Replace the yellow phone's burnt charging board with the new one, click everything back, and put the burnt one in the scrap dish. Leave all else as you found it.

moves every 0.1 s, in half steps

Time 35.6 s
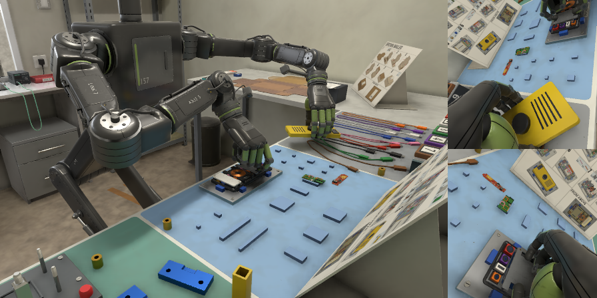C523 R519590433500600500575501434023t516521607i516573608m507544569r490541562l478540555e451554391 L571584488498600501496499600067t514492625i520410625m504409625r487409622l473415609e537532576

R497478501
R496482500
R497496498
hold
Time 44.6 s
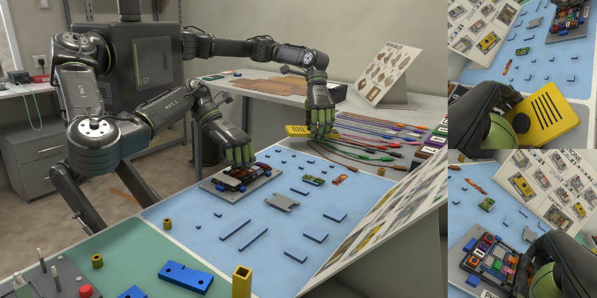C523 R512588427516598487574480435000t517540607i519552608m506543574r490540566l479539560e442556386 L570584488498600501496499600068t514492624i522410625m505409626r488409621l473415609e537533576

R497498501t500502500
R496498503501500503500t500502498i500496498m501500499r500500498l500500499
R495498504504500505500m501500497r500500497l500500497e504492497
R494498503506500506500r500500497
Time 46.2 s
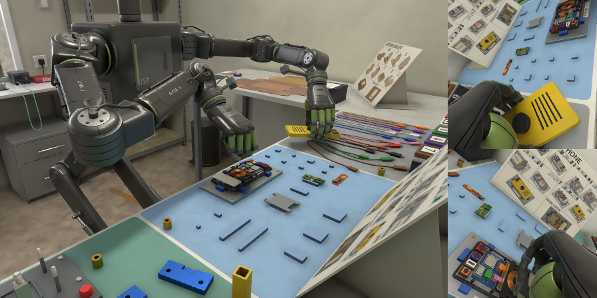C523 R513580427511599492574486435000t518540606i520551608m507543569r490541561l478540555e445551385 L571584488498600501496499600068t514492624i521410625m504409626r488409621l473415609e537533576

hold
Rt500501499
R498498499
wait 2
Rt500502499 Lt507439476
hold
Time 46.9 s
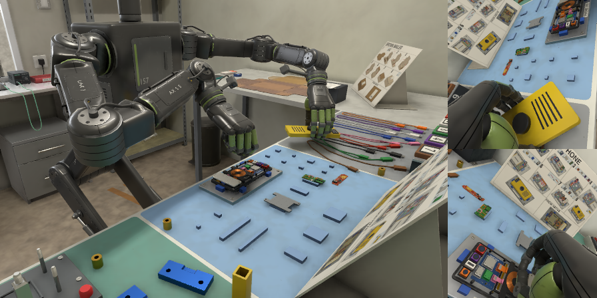C523 R513580427511599492574486435000t517539606i520551608m507543569r490541561l478540555e445551385 L571584488498600501496499600067t515492624i521410625m504409626r488409621l473415609e537533576

R498500499
hold
hold
hold
R487512499494500494500t500501499i500500499
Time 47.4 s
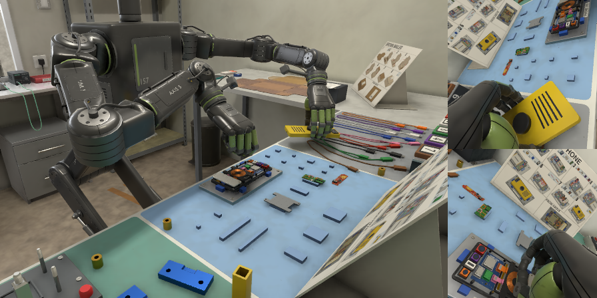C523 R513580427511599492574486435000t517539606i520551608m507543569r490541561l478540555e445551385 L571584488498600501496499600067t516492624i521410625m504410626r488410622l473415609e537533576

R475526500491500488500t500498500i499504500m500500502r500500502l501500501
R468534500489500487500t500494500i499509500m499500505r500498503l501499503
R470532500489500487500t500493500i499509500m499500505r500498503l500499504
R481520501493500492500i499506500r500500502
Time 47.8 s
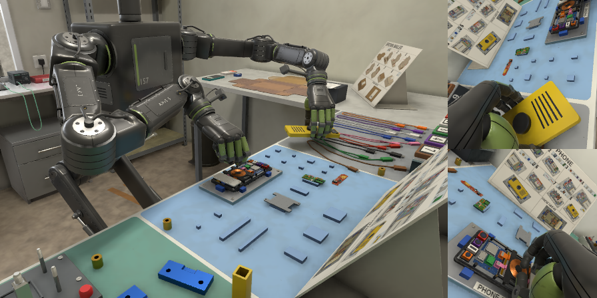C523 R508586426519597484573475436002t517534606i519559608m506543573r490539564l479539558e440555385 L570584488498600501496499600067t516492624i521410625m504410626r488410622l473415609e537533576

R493506501497500496500r500500502
Rt500500501r500501501
R498498499r500500501
hold
R498506499e501496498
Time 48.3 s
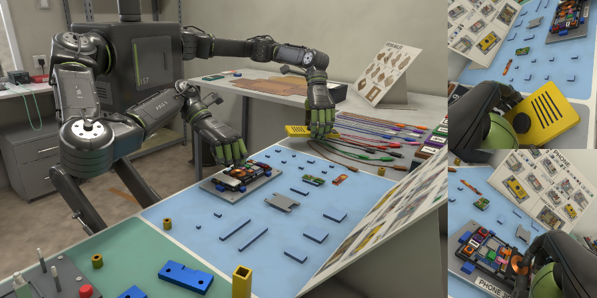C523 R507587426521596483572473436005t517533607i518561608m506543574r490540566l478539559e439556385 L571584488498600501496499600067t516492624i521410625m504410626r488410622l473415609e537533576

R500514500
R501512498
R501506498 Lt504439476
R503502495
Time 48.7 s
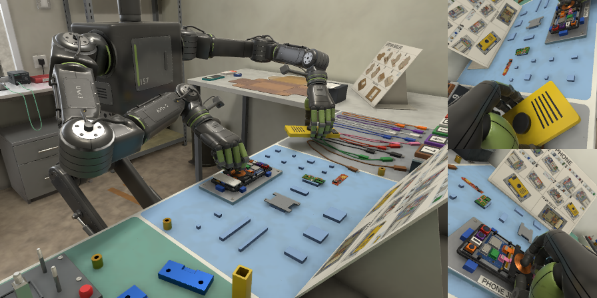C523 R508590426521596483572473436004t517533607i518561608m506543574r490540566l478539559e439556385 L570584488498600501496499600067t516492624i521410625m504410626r488409622l473415609e537533576

R507500492
hold
hold
R500496496
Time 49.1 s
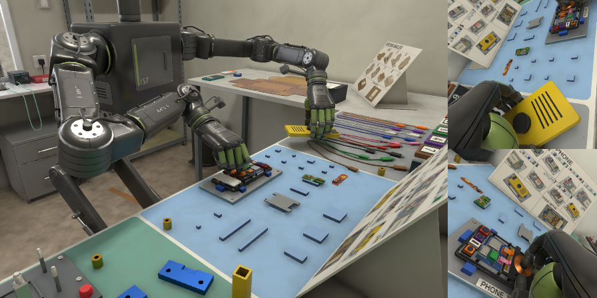C523 R509590425521596483572473436005t517532606i518561608m506543574r490540566l478539559e439556385 L570584488498600501496499600067t516492624i521410625m504410626r488409622l473415609e537533576

R500492496t501501500
R502490497
R503490495t500503499
R506490494
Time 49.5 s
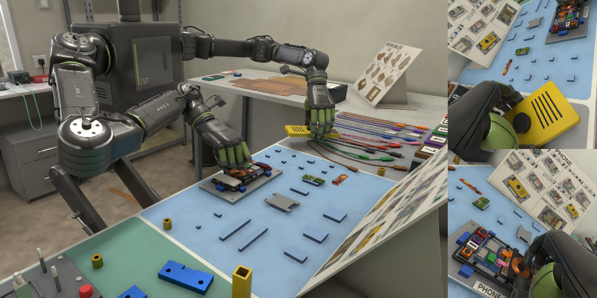C523 R509588425521596483573473437006t518531607i518561608m506543574r490540566l478539559e439555384 L570584488498600501496499600067t516492624i521410625m504410626r488409622l473415609e537533576

R506492494
R507494492t500504498
R508496491t501505498 Lt503439476
R508498493t501506497
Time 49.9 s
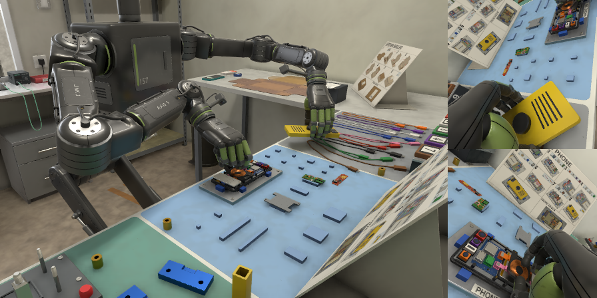C523 R509587425521596483573473437007t517530608i518561608m506543574r490540566l478539559e439555384 L570584488498600501496499600067t516492624i521410625m504410626r488409622l473415609e537533576

R509500496t501507497
R512500500500502500500
R513502505503502504500t502507497
R511502509506500506500
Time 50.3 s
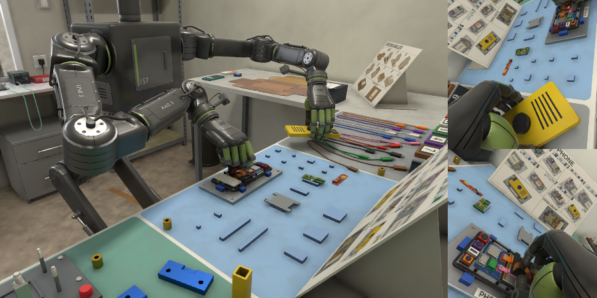C523 R511588426518597484573476436005t517532606i518561608m506543574r490540566l478539559e441555385 L570584488498600501496499600067t515492624i521410625m504410626r488409622l473415609e537533576

R510500510508500507500t502506498
R508498507504500505500
hold
hold
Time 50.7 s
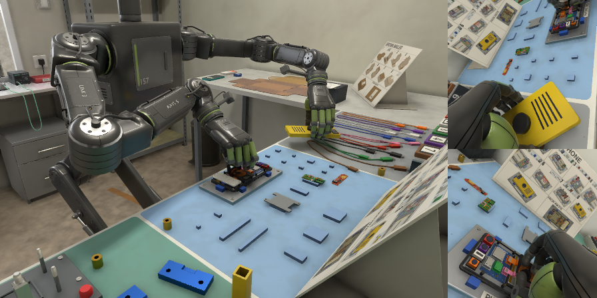C523 R513588427515598487573480435001t519536605i518561608m506543574r490540566l478539559e443555386 L571584488498600501496499600067t515492624i521410625m504410626r488409622l473415609e537533576

Rt500502499
Rt499499500i500496500
Rt499497501
Rt499497501i500496500
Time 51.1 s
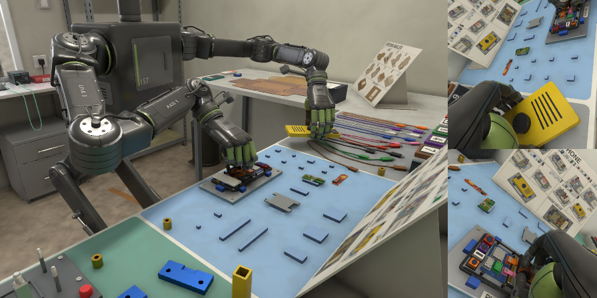C523 R513588427516598487573479435002t518533606i518558608m506543574r490540566l478539559e443555386 L571584488498600501496499600067t515492624i521410625m504410626r488409622l473415609e537533576

Ri500495500
hold
Ri501495500
Rt500504498i501498498
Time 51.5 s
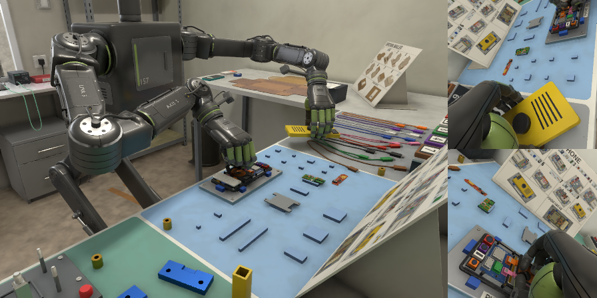C523 R513588427516598487573479435001t518532607i519553608m506543574r490540566l478539559e443555386 L571584488498600501496499600067t515492624i521410625m504410626r488409622l473415609e537533576

Rt501511495i502493494m500500498r500501498l501500498
Rt502518490i503487489m501500497r500500497
Rt502519489i503485489r500500497l501500497
Rt501520487i503484488m500500497r500500497
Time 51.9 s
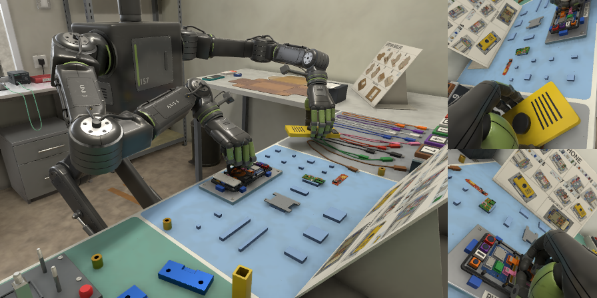C523 R513588427516598487574480435000t519536606i519551606m507543571r490540563l479539557e443555386 L571584488498600501496499600067t515492624i521410625m504410626r488409622l473415609e537533576

Rm500500497r500500497l501500498
Rt502522486i504483488m500500497r500500497l500500498
Ri504483487m500500497r500500497l500500498
Rt502522485m500500497l500500498
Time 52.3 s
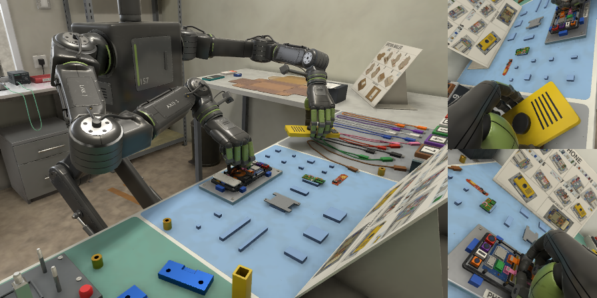C523 R512588428516598487574480435000t518536606i520550607m507543567r491540559l479539554e443555386 L570584488498600501496499600067t515492624i521410625m504410626r488409622l473415609e537533576

R498498495503500502500m500500497r500501498l500501498
R496498495504500505500
R494498499506500506500m500501498r499501498l500501498
R491498500506500506500
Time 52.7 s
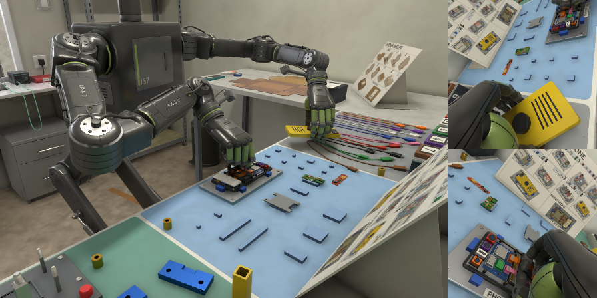C523 R512588428513599490574484435000t518536606i520550607m507544564r490541557l479541552e443555386 L571584488498600501496499600067t515492624i521410625m504410626r488409622l473415609e537533576

R491494500504500505500
R491492500m500501499r500502499l500501499
R492488498
R492486498
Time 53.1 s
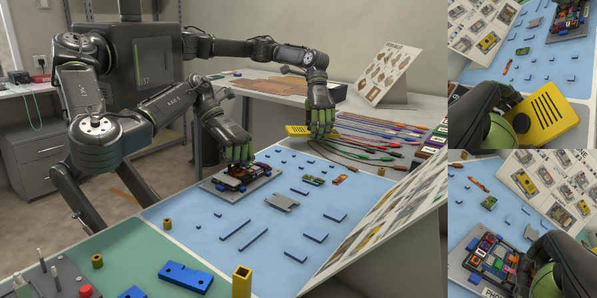C523 R511587428511599491574486435000t517537606i519550607m507545563r490542556l478542551e443555386 L571584488498600501496499600067t515492624i521410625m504410626r488409622l473415609e537533576

R496488500t503519487i504484487
R498486499502500501500i504485488e505488498
R504480497t503514491i503488491m500500499r500501499l500501499e506484497
R506474494t502510494i502492494
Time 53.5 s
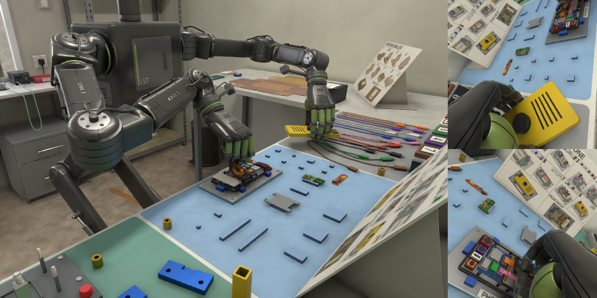C523 R512584428511599492574487434000t517537606i519550607m507545562r490543555l478542550e444553386 L570584488498600501496499600067t515492624i521410625m504410626r488409622l473415609e537533576

R507472492
R506474494
R502484497i502493495l500499501
hold
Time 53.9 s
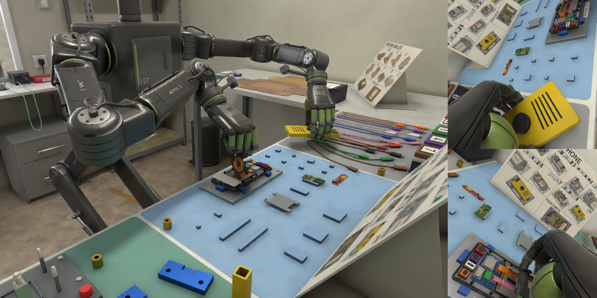C523 R513580427511599492574487435000t517537606i519551607m507545562r490543555l478542550e445550385 L570584488498600501496499600067t515492624i521410625m504410626r488409622l473415609e537533576

hold
hold
R504482493
R512468482498500499500
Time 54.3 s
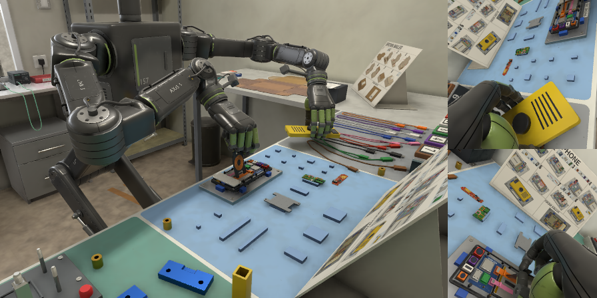C523 R514577425511599492574486435000t517537606i519551607m507545562r490543555l477542551e445550385 L570584488498600501496499600067t515492624i521410625m504410626r488409622l473415609e537533576

R525466459496500495500
R533474436493500492500
R538486416491500488500e466482479
R540498408489500487500t503510494i502491494m500500501r499500501l501500500e462488479
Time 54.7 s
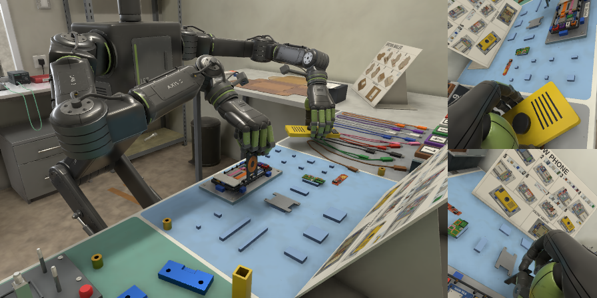C523 R522573411517598486573478436000t517537606i519551607m507545562r490543555l478542551e441546382 L571584488498600501496499600067t515492624i521410625m504410626r488409622l473415609e537533576

R541504406487500486500e464494482
R540506408488500484500t503513493i502489493
R537516413486500483500t503515491i503488491
R529530427486500483500t503517490i503486489
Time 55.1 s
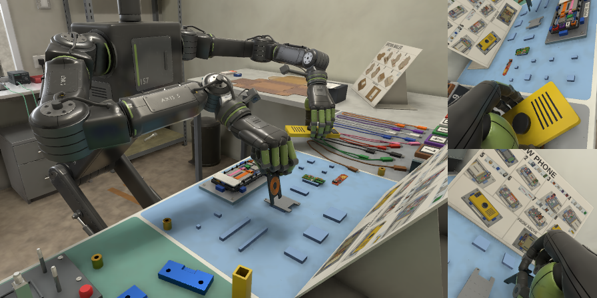C523 R531576391527594477570465438000t517537606i519551607m507545563r489543556l478542551e434545379 L570584488498600501496499600067t515492624i521410625m504410626r488409622l473415609e537533576

R514546459487500486500t504519488i504484487
R497552489491500488500t504521486i504482485
R484540512492500489500t504519488i504484487
R474526522491500491500t504515491i503487490m500500499r500500499l500501499
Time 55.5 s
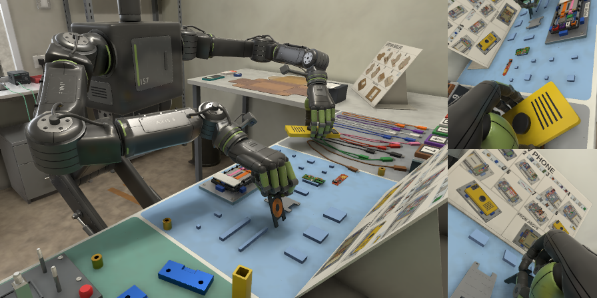C523 R531585389534589471567455441000t517537606i519551607m507545563r489543556l478542551e430552380 L570584488498600501496499600067t515492624i521410625m504410626r488409622l473415609e537533576

R473522524493500492500t503511494i502491493m500501498r500501498e486514501
R476524519496500495500t503509495i502492495m500500499r500500499
R481526514497500496500t503511494i502490493l501500500
R485526510t504514492i503488492m500500501r500500501
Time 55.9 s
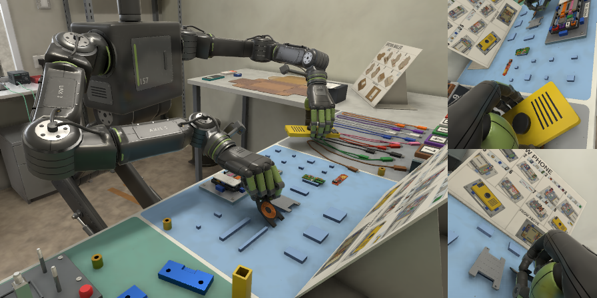C523 R526590393538587468565450442000t517537606i519551607m507545562r490543555l478542550e427555380 L570584488498600501496499600067t515492624i521410625m504410626r488409622l473415609e537533576

R489524508t503513493i503489492
R492518507t503509495i502492495
R494510506
hold
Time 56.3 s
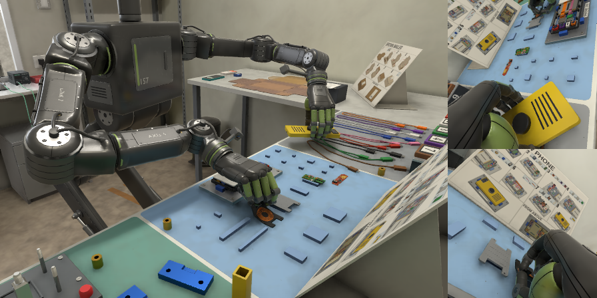C523 R525594394538587468565450442000t518537606i519551607m507546562r490544556l478542550e426557381 L570584488498600501496499600067t515492624i521410625m504410626r488409622l473415609e537533576

Rl500500501
hold
Rt501507496i501494496
Rt500502499i500498499l500500499
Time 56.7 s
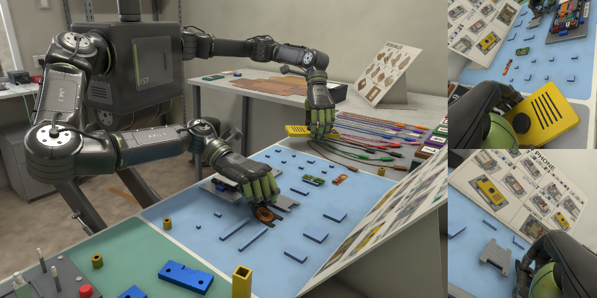C523 R525594394538587468565450442000t518537606i519551607m507546562r490544556l478542551e426557381 L570584488498600501496499600067t515492624i521410625m504410626r488409622l473415609e537533576

Rt500499500i500501500
Rt500497500i499503500
Rt500495500i499505500 Lt505439476i498539493m501521496r501510500
Rt500489501i498514500m500499505r500498503l500500501
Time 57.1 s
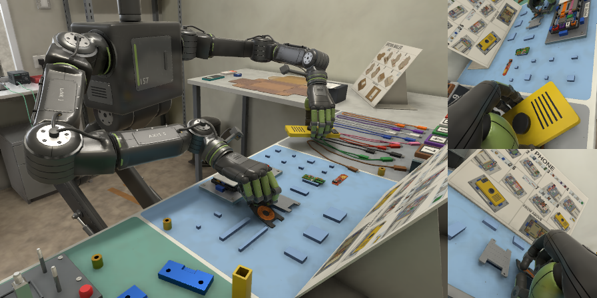C523 R525593394538587468565450442002t518534605i519555607m507546562r490544556l477542550e426557381 L570584488498600501496499600067t515492624i520410625m504410626r488409622l473415609e537533576

Rt499488502i498515500m500499506r501496505l501499504
Rt499487502i499509500m500500506r500499504l501497507
Rt499489501i500501500m499500506r500500503l501498504
Rt499489501m499499505r500500502l501499504
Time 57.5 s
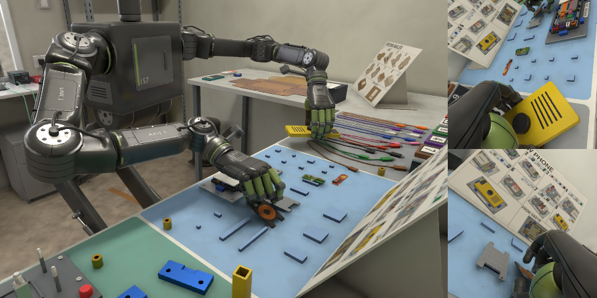C523 R526592394538587468565450442013t517527605i517566607m506545571r490541561l478540556e426557381 L570584488498600501496499600067t515492624i520410625m504410626r488409622l473415609e537533576

R492510502m500499504r500500502l501499503
R487510507r500500502
R484510512i500499500r500500502l500500502
R481504514m500500501r500500502
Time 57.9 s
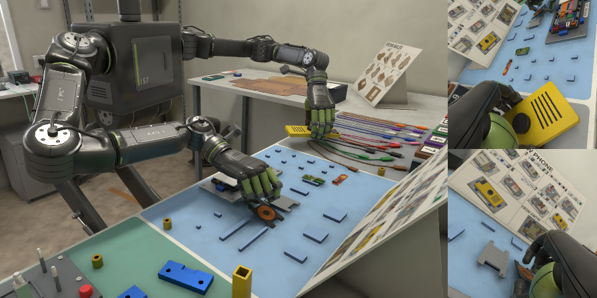C523 R524592395538587468565451442014t517525606i518565607m506544574r490541564l479539559e426557381 L570584488498600501496499600067t515492624i520410625m504410626r488409622l473415609e537533576

R481496514501498503500t499492501r500500502l500500501
R488484509503500506500
R492476507505500507500t499494500r500499501
R493480508r500499501
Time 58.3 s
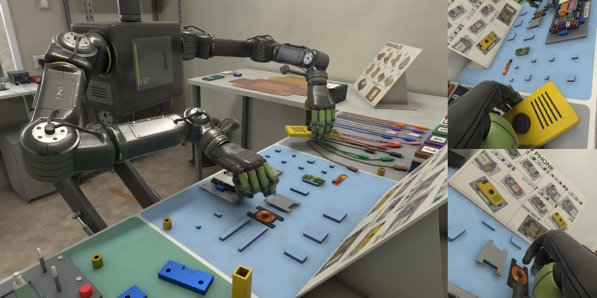C523 R522589397534589471567455441020t517519606i518565607m506544574r490540566l479539560e426555380 L570584488498600501496499600067t515492624i520410625m504410626r488409622l473415609e537533576

Rt500503500
Rt501509500
Rt501509500
hold
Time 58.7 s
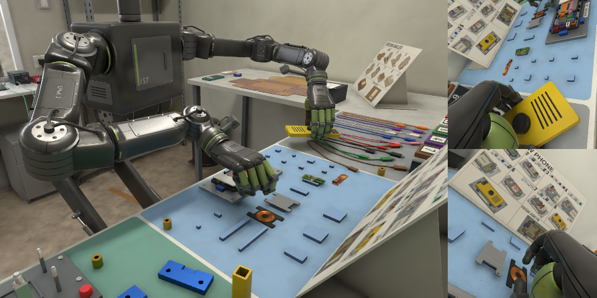C523 R522589397534589470567455441012t517527606i518565607m506544574r490540566l479539560e426555380 L570584488498600501496499600067t515492624i520410625m504410626r488409622l473415609e537533576

hold
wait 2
R499498502
hold
hold
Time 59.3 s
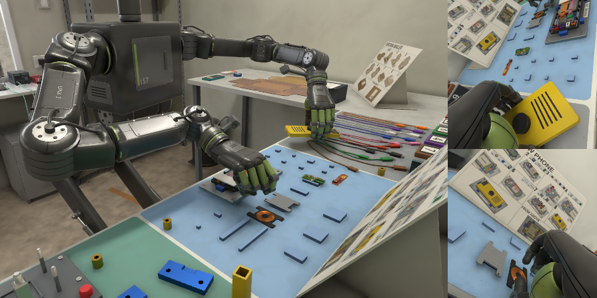C523 R522589397534589470567455441010t518529606i518565607m506544574r490540566l479539560e426555380 L570584488498600501496499600067t515492624i520410625m504410626r488409622l473415609e537533576

hold
R497488501t499494500i499506500
R496480503500496500500
R493480505501488503500e488478489
R489486508499478506500i500501500
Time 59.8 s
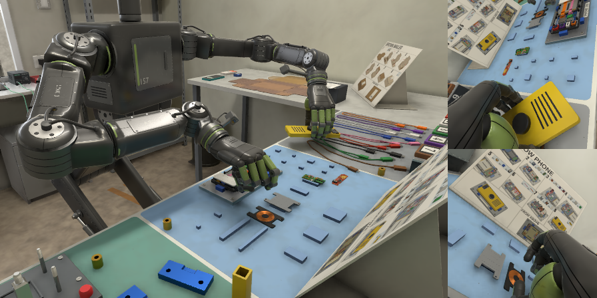C523 R522586398535590472570455444019t517524606i517571607m506544574r490540566l479539560e425553379 L570584488498600501496499600067t515492624i520410625m504410626r488409622l473415609e537533576

R485488510500472509500
R484492512500468509500
R484494512500464509500
R484496512500464512500
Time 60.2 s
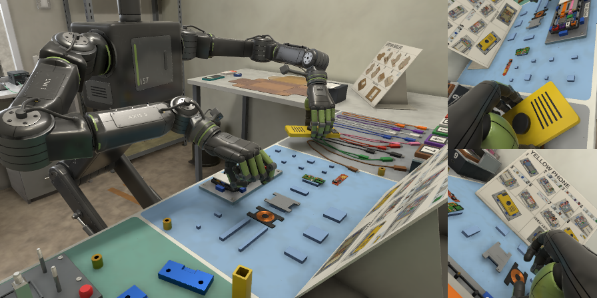C523 R519584400534592479584460462019t517523606i517571608m506544574r490540566l479539560e417547376 L570584488498600501496499600067t515492624i520410625m504410626r488409622l473415609e537533576

R485496515500466512500
R485496515499466511500
R486496513500464509500
R484496512501464510500
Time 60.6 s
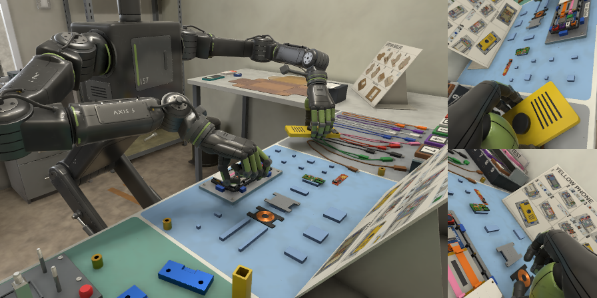C523 R516584404531594487593467486019t517523606i517571608m506544574r490540566l479539560e411542374 L570584488498600501496499600067t515492624i520410625m504410626r488409622l473415609e537533576

R484496512500466512500
R485498515499466511500e490468494
R487498516499466511500
R486496513500466512500
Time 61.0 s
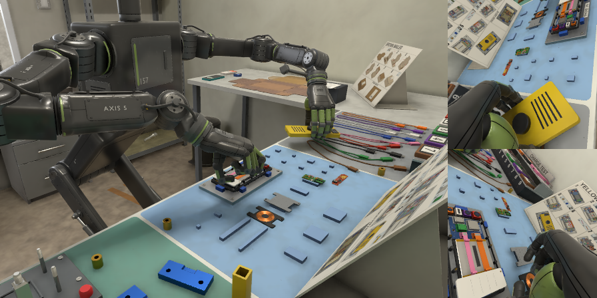C523 R513584407526596494596475511019t517523606i517571608m506544574r490540566l479539560e409536373 L570584488498600501496499600067t515492624i520410625m504410626r488409622l473415609e537532576

R486498513501464510500
R486498513500464509500 Lt504439475i501539493r500510500
R485498515499466511500
R486498517500466512500
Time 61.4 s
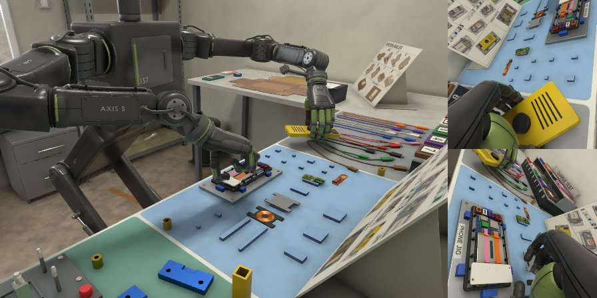C523 R510584409519598499592482535019t517523606i517571608m506544574r490540566l479539560e409531372 L570584488498600501496499600067t515492624i522410625m505410626r488409622l473415609e537533576

R486498517500464512500
R487500516499464511500
R487500516499464511500
R487500516500464509500
